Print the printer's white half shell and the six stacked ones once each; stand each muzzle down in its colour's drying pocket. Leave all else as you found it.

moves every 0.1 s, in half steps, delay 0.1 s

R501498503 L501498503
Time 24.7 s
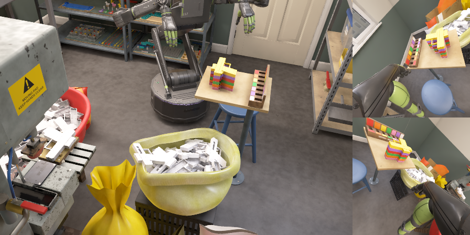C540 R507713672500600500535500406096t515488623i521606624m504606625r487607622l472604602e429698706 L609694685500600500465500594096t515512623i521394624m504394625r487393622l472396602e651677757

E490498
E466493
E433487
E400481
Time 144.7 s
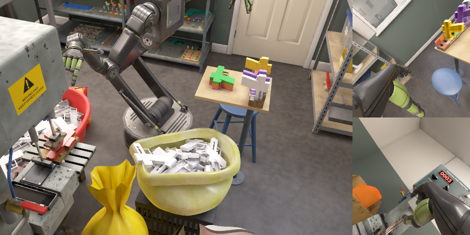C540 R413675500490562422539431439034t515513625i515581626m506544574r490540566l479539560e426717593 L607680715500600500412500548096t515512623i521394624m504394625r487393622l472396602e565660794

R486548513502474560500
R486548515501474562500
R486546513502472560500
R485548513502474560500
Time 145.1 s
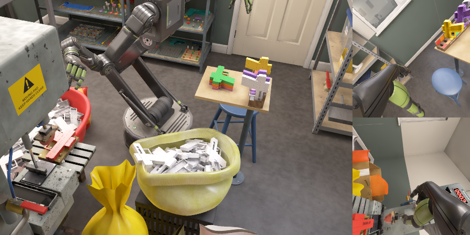C540 R409685503479555419576457451034t515513625i515581626m506544574r490540566l479539560e419717602 L607680715500600500412500548096t515512623i521394624m504394625r487393622l472396602e565660794

R485550513499474562500
R487556509500478551500
R487564501501482539500
R490574489498490524500
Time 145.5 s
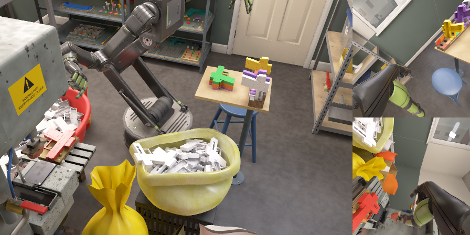C540 R405697505473545415594493466034t515513625i515581626m506544574r490540566l479539560e414715608 L607680715500600500412500548096t515512623i521394624m504394625r487393622l472396602e565660794

R492580482495496511500e528528505
R496570483
R499548487498500501500
R499524494
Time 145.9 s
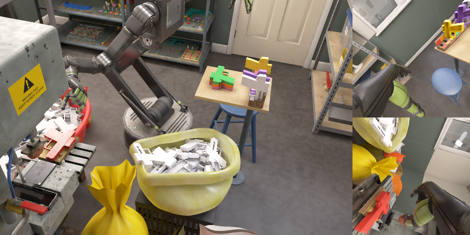C540 R403712502472541413595499470034t515513625i515581626m506544574r490540566l479539560e419720610 L607680715500600501412500548096t515512623i521394624m504394625r487393622l472396602e565660794

hold
hold
hold
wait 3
R501508496498500501500
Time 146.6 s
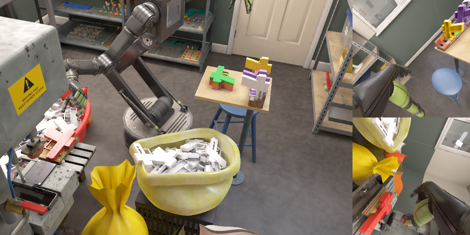C540 R403715502472541413595500469034t515513625i515581626m506544574r490540566l479539560e420721610 L607680715500600501412500548096t515512623i521394624m504394625r487393622l472396602e565660794

R498522491493500502500
R495544486486500505500
R494560482482498506500
R495566480484498506500
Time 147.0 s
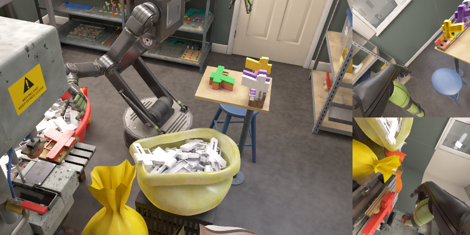C540 R402719500472535411595500469034t515513625i515581626m506544574r490540566l479539560e423723610 L607680715500600500412500548096t515512623i521394624m504394625r487393622l472396602e565660794

R494560482486500505500
R496546484491500504500
R499536489495500503500
R500522492
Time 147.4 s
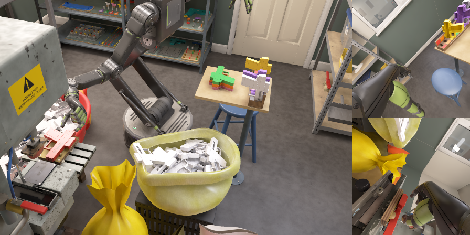C540 R401732496471525408595500470034t515513625i515581626m506544574r490540566l479539560e429727608 L607680715500600500412500548096t515512623i521394624m504394625r487393622l472396602e565660794

R499512496
R500504498
hold
Rt500499500
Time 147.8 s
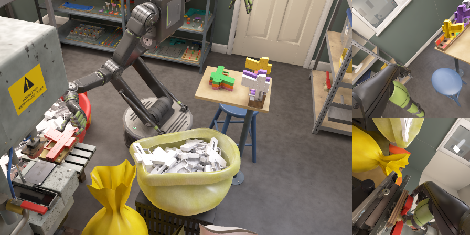C540 R400736495471524407595500470034t515513625i515581626m506544574r490540566l479539560e430727607 L607680715500600500412500548096t515512623i521394624m504394625r487393622l472396602e565660794

Rt500505500i500495500
hold
Rt500505500i500495500
Rt500504500i500495500
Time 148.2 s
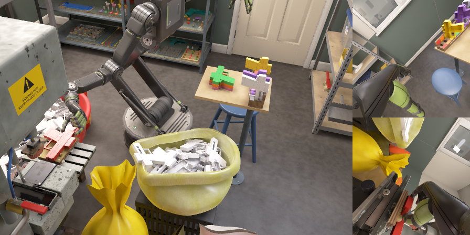C540 R400736495471524407595500470028t515517625i515576626m506544574r490540566l479539560e430727607 L607680715500600500412500548096t515512623i521394624m504394625r487393622l472396602e565660794

Rt500504500i500494500
Rt500504499i500495499
Rt501513497i501486497m500500498r500500498l500500498
Rt502522495i503478494m500500497r500500497l501500497
R502496499t502524494i503477494m500500497r500500497
R502490499t502525494i503476493m500500497r500500497l501501497
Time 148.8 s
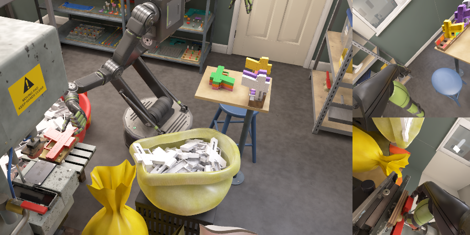C540 R400736495471524407595500470024t515519624i515573625m506544572r490540564l479539558e430727607 L607680715500600501412500548096t515512623i521394624m504394625r487393622l472396602e565660794

R502478500m500500497r500500497
R501464502t501518497i501483496m500500497r500500497l500500498
R504452509t500511498i500489498m500500497r500500497l500500498
R510444519m500500497l500500498
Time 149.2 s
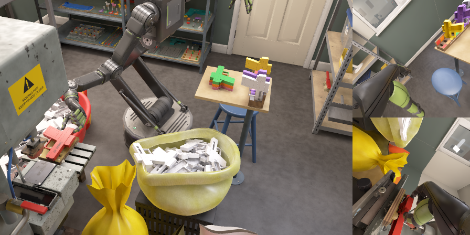C540 R400731495471524407595500470024t515519624i515573625m506544568r490540560l479540555e428726608 L607680715500600501412500548096t515512623i521394624m504394625r487393622l472396602e565660794

R511450523m500500497r500501497l500501498
R509462521m500500497l500501498
R505478514
R503490505m500501498r499501499l500501499
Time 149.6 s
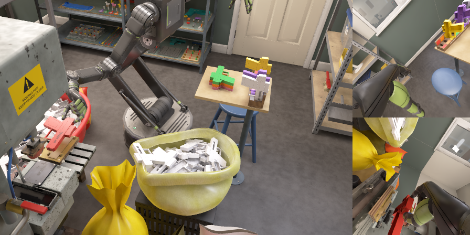C540 R402722499471525407595500470025t515519624i515573625m506544565r491541557l479541552e426726611 L607680715500600500412500548096t515512623i521394624m504394625r487393622l472396602e565660794

hold
hold
Rr500502499
hold
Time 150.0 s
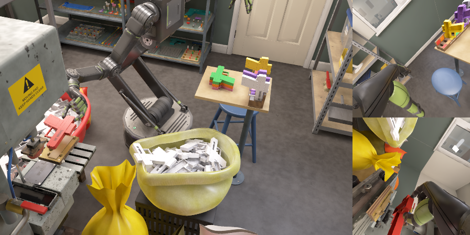C540 R402721500471524407595500470025t515519624i515573625m506545563r490543556l478542551e426726612 L607680715500600500412500548096t515512623i521394624m504394625r487393622l472396602e565660794

hold
R500500498
hold
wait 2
R520492495502500499500
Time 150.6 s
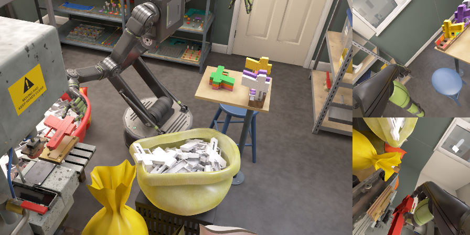C540 R402721499471524407595500470025t515519624i515573625m506545563r490543556l478542551e426726612 L607680715500600501412500548096t515512623i521394624m504394625r487393622l472396602e565660794

R542488490507498498500
R575480479513496497500e506498485
R601474473519494497500e505494472
R616468471522494495500e503490464
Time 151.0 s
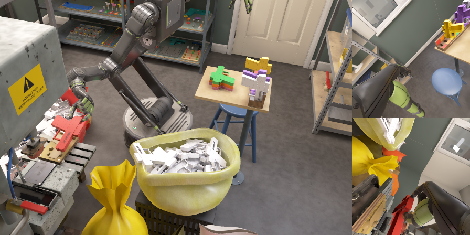C540 R414718496474532409596500472025t515519624i515573625m506545563r490543556l478542551e427726610 L607680715500600500412500548096t515512623i521394624m504394625r487393622l472396602e565660794

R620468474522494493500e504486458
R620468480522494493500e508484452
R623468487522494495500e510482449
R621470493522494495500t499512498i502489498e513478446
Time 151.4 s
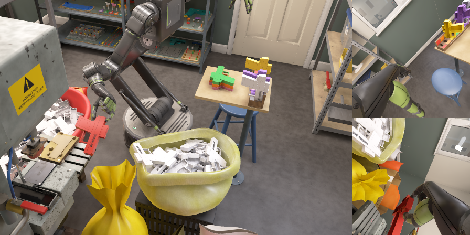C540 R440712491479548415597501476025t515519624i515573625m506545563r490543556l478542551e428723601 L607680715500600501412500548096t515512623i521394624m504394625r487393622l472396602e565660794

R622468497524494494500e516474442
R623470503524494494500
R621472509524494496500t500513498i501487498
R622470516524494496500t501513498
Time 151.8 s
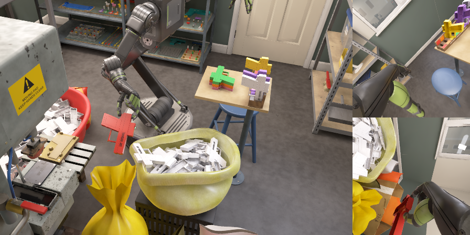C540 R466707492484563424598501481025t514519624i516573625m506545563r490543556l478542551e431718589 L607680715500600501412500548096t515512623i521394624m504394625r487393622l472396602e565660794

R619472519524496496500t501516497i501485497
R619472525524496494500t502518497i502482496
R618474531524496494500t502521496i502480495
R616474539524496496500t502523495i503478494
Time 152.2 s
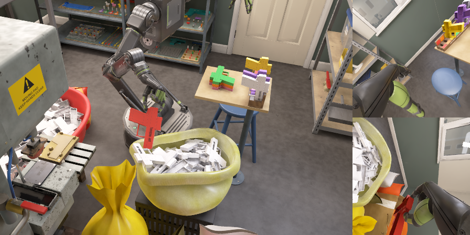C540 R493701497489576436599501484025t514519624i515573625m506545563r490543556l478542551e437709576 L607680715500600501412500548096t515512623i521394624m504394625r487393622l472396602e565660794

R613474542524496496500t502525494i503475493e542452448
R612476548524498494500
R608478553526498494500
R605478559526498494500t503525494e562464464
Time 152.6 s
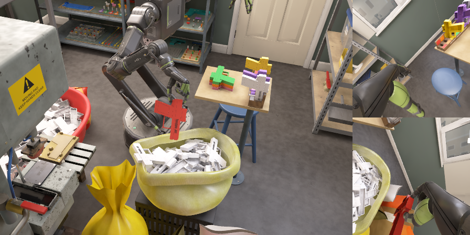C540 R517697507491586450599502486024t514519624i515573625m506545563r490543556l478542551e445698564 L607680715500600501412500548096t515512623i521394624m504394625r487393622l472396602e565660794

R604478565526500494500e579482472
R600480570526500494500t502521495i503479495e591494481
R599480576526500494500t502519496i503481496
R591482580526500494500t501511498i502489498l500500499
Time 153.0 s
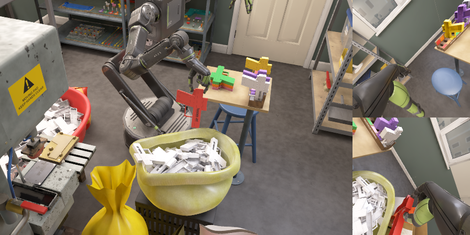C540 R539693522494595468599502486025t514519624i515573625m506545563r490543556l478542551e461693558 L607680715500600501412500548096t515512623i521394624m504394625r487393622l472396602e565660794

R588484586526500494500
R583484590526502494500
R579484596528504495500e578496511
R572484600528504495500e564490509
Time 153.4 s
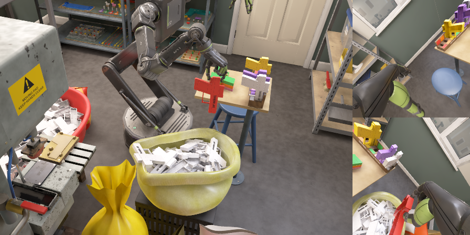C540 R559690542497599488599501485025t514519624i515573626m506545563r490543556l478542550e481693559 L607680715500600501412499548096t515512623i521394624m504394625r487393622l472396602e565660794

R563486602526504496500t501514497i501486497e548486508
R557488605528504495500t502517497i502484496e547494511
R552488607529506493500t502519496i502481495e544498515
R545492612528506495500t502517497i502484497e541502516
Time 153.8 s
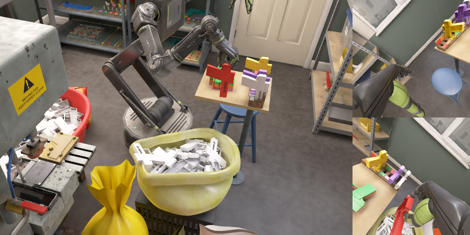C540 R573687566500600508598502482025t514519624i515573625m506545563r490543556l478542550e493691561 L607680715500600501412499548096t515512623i521394624m504394625r487393622l472396602e565660794

R538490614528506495500t501514497i501487497e542510523
R531492615529506493500t501517497i501484497
R527490618529506493500t501515497i501486497
R523494617526506494500t501512498i501489498
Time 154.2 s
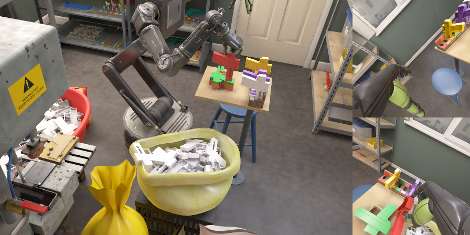C540 R582685595506595531597502477025t514519624i515573625m506545563r490543556l478542550e506694568 L608680715500600501412499548096t515512623i521394624m504394625r487393622l472396602e565660794

R523494615520506495500i502489498
R529496610511504497500
R537498600
R547500586
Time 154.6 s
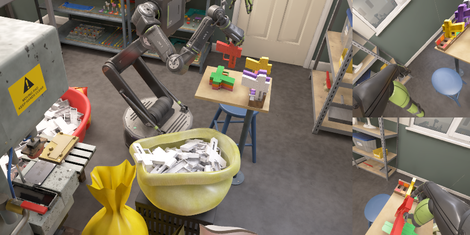C540 R588684617509592539597502475025t515519624i515573625m506545563r490543556l478542550e514697575 L608680715500600501412499548096t515512623i521394624m504394625r487393622l472396602e565660794

R557502570498500500500
R571502536e542466523
R586504503t501514498i501486497e531454508
R592506479t502517497i502484496e526448502
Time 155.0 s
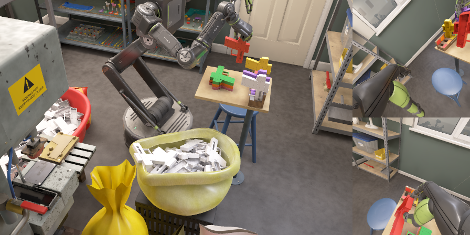C540 R602685629508592538597502475025t515519624i515573625m506545563r490543556l478542550e526693584 L608680715500600500412499548096t515512623i521394624m504394625r487393622l472396602e565660794

R591508473t502519496i502481495e528456511
R581512473t502522495i502479495
R569518478t502525494i502477494
R563520480t502526494i503476494
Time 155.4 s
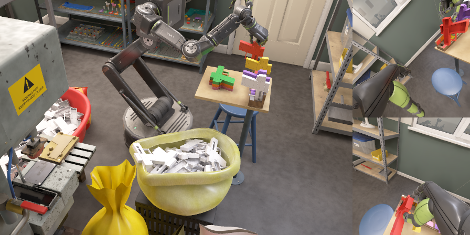C540 R621688625508592539597503475025t515519624i515573625m506545563r490543556l478542550e532684586 L608680715500600501412499548096t515512623i521394624m504394625r487393622l472396602e565660794

R552520480
R537514484i504476493
R523510489
R510502492t502521495i504479495
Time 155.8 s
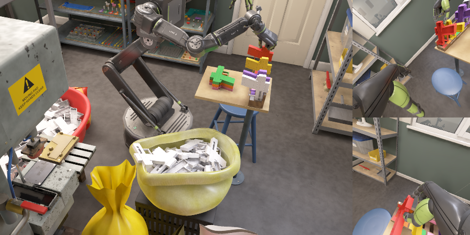C540 R633693622508592539597502475024t515519624i514573625m506545563r490543556l478542550e537680593 L608680715500600500412499548096t515512623i521394624m504394625r487393622l472396602e565660794

R501498496t501514497i502487497
Rt501511498i502489498
Ri501489498
hold
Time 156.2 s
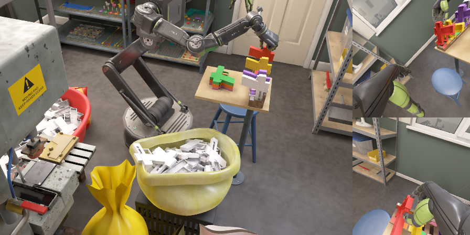C540 R633693622508592538597502475025t515519624i516573625m506545563r490543556l478542550e537680593 L607680715500600500412499548096t515512623i521394624m504394625r487393622l472396602e565660794

hold
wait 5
R494496499
hold
hold
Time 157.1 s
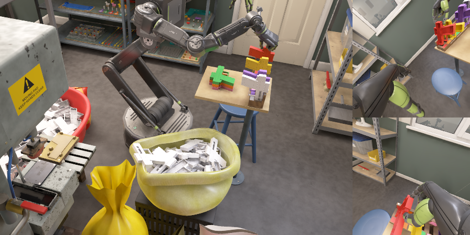C540 R633693622508592538597502475025t515519624i516573625m506545563r490543556l478542550e537680593 L608680715500600500412499548096t515512623i521394624m504394625r487393622l472396602e565660794

hold
R498500500500502500500
R498504500502504500500
R500506498504506501500
R501506496506504499500
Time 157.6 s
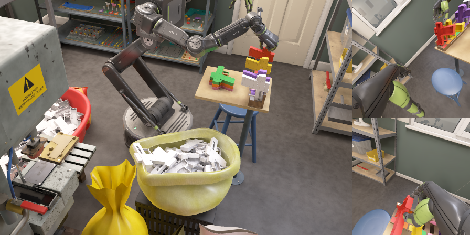C540 R633694621509591539596503472025t515519624i516573625m506545563r490543556l478542550e536681593 L608680715500600500412499548096t515512623i521394624m504394625r487393622l472396602e565660794

R500506498
R499504496
R497502495
R495500495
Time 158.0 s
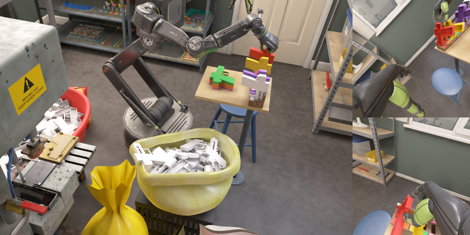C540 R634695621509591541596503471025t515519624i516573625m506545563r490543556l478542550e536682593 L608680715500600500412499548096t515512623i521394624m504394625r487393622l472396602e565660794

R495500495
R495500495t502512498i500489498
R495500495
R495500495
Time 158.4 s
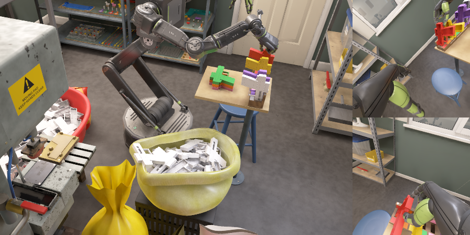C540 R633696620510591541596503471025t515519624i515573625m506545563r490543556l478542550e536683592 L608680715500600500412499548096t515512623i521394624m504394625r487393622l472396602e565660794

R495500495
R495502495
R496502499
R499500504498500501500
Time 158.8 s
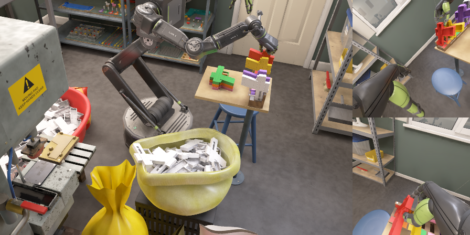C540 R633697619510591541596503471025t515519624i514573625m506545563r490543556l478542550e535683592 L608680715500600500412499548096t515512623i521394624m504394625r487393622l472396602e565660794

R501498511495500503500
R501500513493500502500
R496498499500500500500t501514497i502486497
R496500493t500516497i502485497
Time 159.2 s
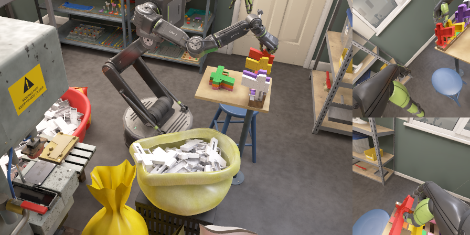C540 R633696621509592538596503471025t515519624i514573625m506545563r490543556l478542550e536682593 L607680715500600500412499548096t515512623i521394624m504394625r487393622l472396602e565660794

hold
hold
hold
hold
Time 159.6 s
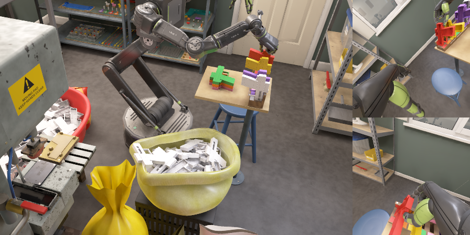C540 R633697620509591540596503471025t515519624i515573625m506545563r490543556l478542550e536682592 L608680715500600500412499548096t515512623i521394624m504394625r487393622l472396602e565660794

Rt501513498i502488498
R498498500500496498500t501512498i502489498
R498498500500494498500
R497498497500496498500
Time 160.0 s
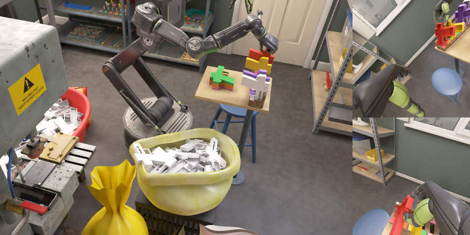C540 R633697620509591540596503473025t515519624i515574625m506545563r490543556l478542550e536682592 L608680715500600500412499548096t515512623i521394624m504394625r487393622l472396602e565660794

R495498497
R493498496
R493498494
R497500495
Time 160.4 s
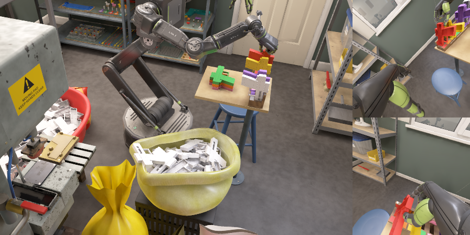C540 R633697619509591540597502474025t515519624i516574625m506545563r490543556l478542550e535683592 L608680715500600500412499548096t515512623i521394624m504394625r487393622l472396602e565660794

R499502498
R499500504498500500500
R500498508494500501500
R500496510491500502500
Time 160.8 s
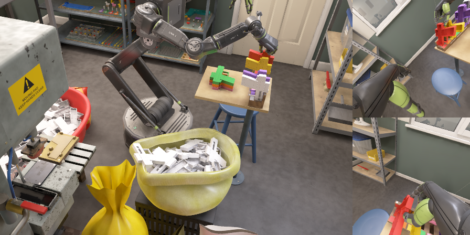C540 R633697620509592539597502474025t515519624i516574625m506545563r490543556l478542550e535683592 L608680715500600500412499548096t515512623i521394624m504394625r487393622l472396602e565660794

R501496511493500502500
R501496511494500501500
R501498511494500501500
R499498512493500502500
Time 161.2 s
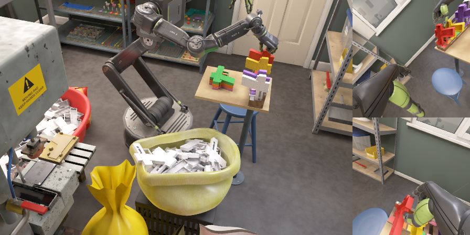C540 R634697622508594534597501474025t515519624i516574625m506545563r490543556l478542550e537682594 L608680715500600500412499548096t515512623i521394624m504394625r487393622l472396602e565660794

R499498512493500502500
R501498511494500501500
R501498511494500501500
R501498511493500502500
